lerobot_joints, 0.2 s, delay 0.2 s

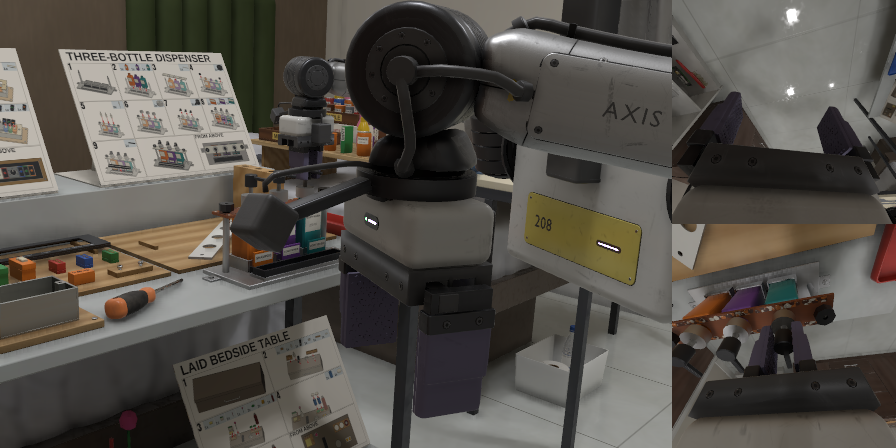R joints 78 116 -71 120 99 -94 70, 232 -587 166, 0 0 -100, -91 -42 0, 21. L joints 108 59 -96 101 101 -98 42, 506 347 214, 0 0 -100, 0 -100 0, 94. Torso joints 213. Base. Camera 719 740 400, -37 -90 -23, -93 38 4
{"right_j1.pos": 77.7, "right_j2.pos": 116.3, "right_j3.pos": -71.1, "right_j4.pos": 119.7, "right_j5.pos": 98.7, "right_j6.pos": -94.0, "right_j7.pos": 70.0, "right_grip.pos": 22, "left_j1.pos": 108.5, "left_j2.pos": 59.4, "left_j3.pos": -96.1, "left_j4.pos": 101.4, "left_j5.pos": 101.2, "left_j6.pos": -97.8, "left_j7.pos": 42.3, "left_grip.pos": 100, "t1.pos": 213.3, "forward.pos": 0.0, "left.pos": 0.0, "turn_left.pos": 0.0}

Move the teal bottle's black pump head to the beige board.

{"right_j1.pos": 77.7, "right_j2.pos": 115.5, "right_j3.pos": -64.9, "right_j4.pos": 118.2, "right_j5.pos": 101.4, "right_j6.pos": -99.5, "right_j7.pos": 68.2, "right_grip.pos": 0, "left_j1.pos": 108.5, "left_j2.pos": 59.4, "left_j3.pos": -96.1, "left_j4.pos": 101.4, "left_j5.pos": 101.1, "left_j6.pos": -97.8, "left_j7.pos": 42.3, "left_grip.pos": 100, "t1.pos": 213.5, "forward.pos": -0.1, "left.pos": 0.2, "turn_left.pos": 0.0}
